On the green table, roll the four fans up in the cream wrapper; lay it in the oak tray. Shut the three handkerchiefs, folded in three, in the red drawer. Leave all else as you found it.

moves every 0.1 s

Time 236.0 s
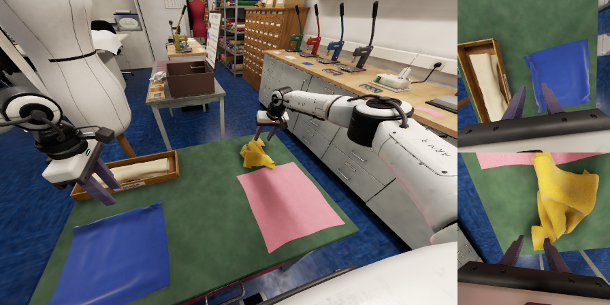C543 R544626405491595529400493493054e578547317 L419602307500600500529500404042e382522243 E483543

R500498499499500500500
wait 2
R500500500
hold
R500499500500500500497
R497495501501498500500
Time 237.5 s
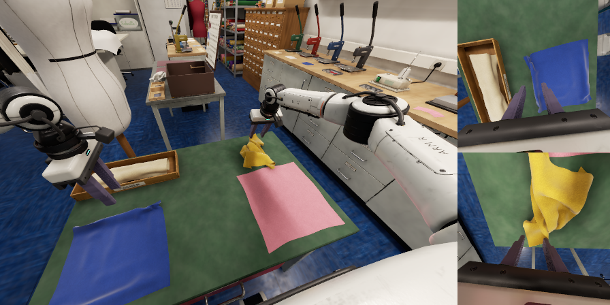C543 R536623406490594533402496481049e575546317 L419602307500600500529500404042e382522243 E483543

hold
R493500501499500499496
R487503502497500499500
R489510501
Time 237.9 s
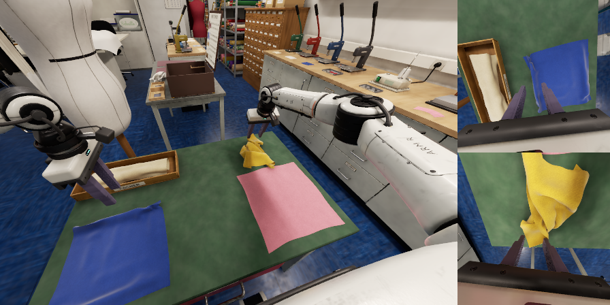C543 R534624407490595531402496481049e570547318 L419602308500600500529500404042e382522243 E483543

R496516501
R499520501
R499519500
R499512500
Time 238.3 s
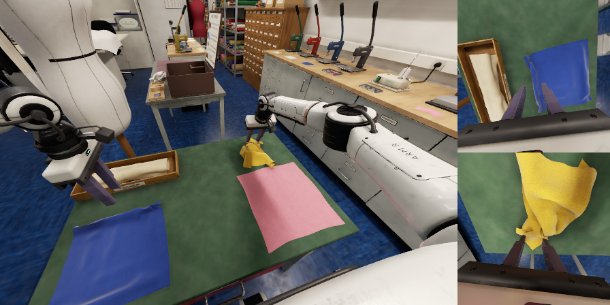C543 R532632407491595530402496481045e566551318 L419602307500600500529500404042e382522243 E483543

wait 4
R500501500
R500502500
hold
R500503500
hold
R500503500500500500490
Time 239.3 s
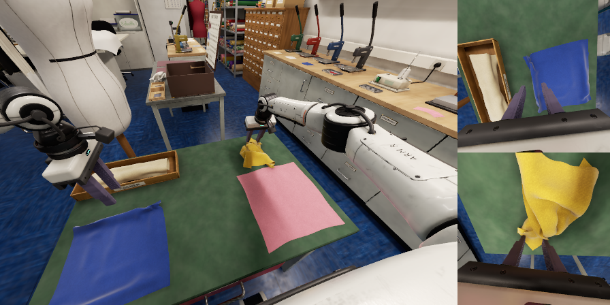C543 R533632407491595531402496481045e566552318 L419602308500600500529500404042e382522243 E483543

R500503501500500500490
R500503501500500500490
R499503500500500501490
R499503499500500501490
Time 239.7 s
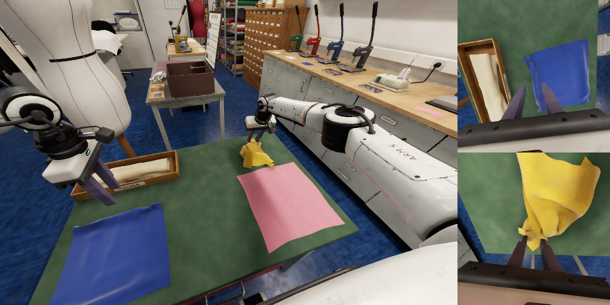C543 R533632408491595531402497482026e565552318 L419602308500600500529500404042e382522243 E483543

R499504499499500501490
R498504499499499500496
hold
R498504499500500501490
